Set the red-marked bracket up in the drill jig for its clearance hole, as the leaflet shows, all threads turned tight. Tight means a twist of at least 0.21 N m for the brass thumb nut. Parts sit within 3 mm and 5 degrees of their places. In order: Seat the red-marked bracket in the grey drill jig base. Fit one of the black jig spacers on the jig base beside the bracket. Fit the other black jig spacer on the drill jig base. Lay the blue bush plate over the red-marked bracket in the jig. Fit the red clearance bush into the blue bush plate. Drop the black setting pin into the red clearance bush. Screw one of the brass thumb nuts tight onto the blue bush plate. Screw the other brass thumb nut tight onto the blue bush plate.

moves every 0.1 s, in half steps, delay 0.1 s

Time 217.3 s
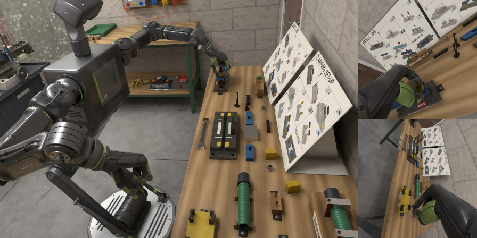C533 R459627369526591469568505573000t514537623i519548625m506544568r490541560l478540555e365607380 L532652586500600500402500517022t516470623i523434625m506434624r490459559l479460553e446603635

L500498500498580499500
L501498498498580499500t500482494l500499499
L501498498500588500500t500491498i500505499m500504499
L501498498500594500500t500501500i500499500m500499500l500500501
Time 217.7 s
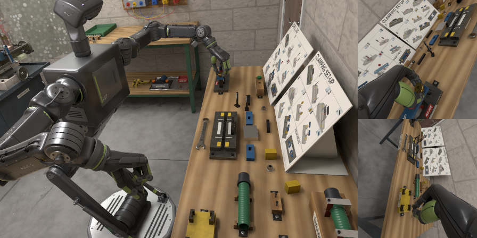C533 R459627369526592469568505573000t514537623i519548625m506544568r490541560l478540555e365607380 L533652586499600500435500576022t516471624i523434625m506434624r490458557l478459552e451605633

L499498497498560499500t500502500i500498500m500498500l500501501e541506481
L498498499500486500500m500498500
L497498501502428501500
L494500501500414500500m500501500
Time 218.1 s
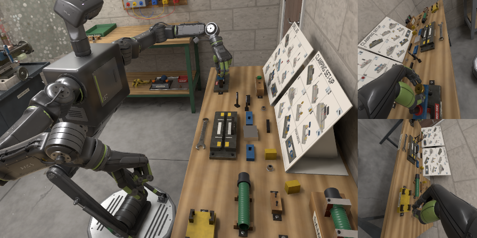C533 R459627369526592469568505573000t514537623i519548625m506544568r490541560l478540555e365607380 L533652586499600500456500590027t517475624i523433625m506432624r490458557l478459552e454605631

L496498500501416498500t500498500m500501500
L498498499501418498500
L500498500500420500500
L500498500500418500500
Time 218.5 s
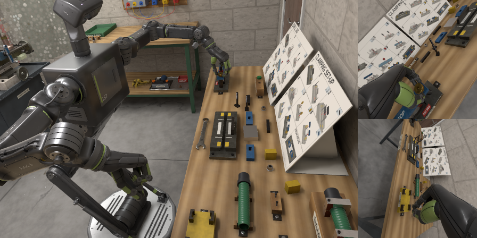C533 R459627369526592469568505573000t514537623i519548625m506544568r490541560l478540555e365607380 L532653586500600500411500546026t516473624i523432625m506432625r490458557l478460552e446603635

L500498500501414498500
L500498500501408498500
L500498500500402500500t499498500r500501509l501501507
L500498500500394500500t500489498i499505499m500505499r500501507l501501505e575518460
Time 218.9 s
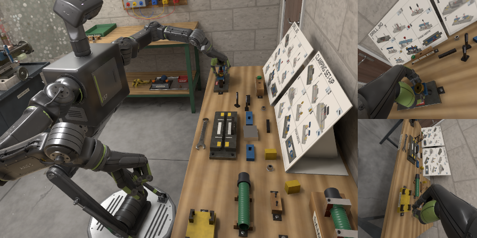C533 R459627369526592469568505573000t514537623i519548625m506544568r490541560l478540555e365607380 L532652585500600499401500484026t516473624i524432625m506432625r490458557l478460552e450604633

L500498500501440498500t501481494i499509498m500509497r499500503l501500502
L499498502502528501500t503480493i499510497m500510496r499500497l501499498
L498498503501584503500t504479493i499510497m500511496r500500497
L498498503499598502500m500510497r500500497l500500498
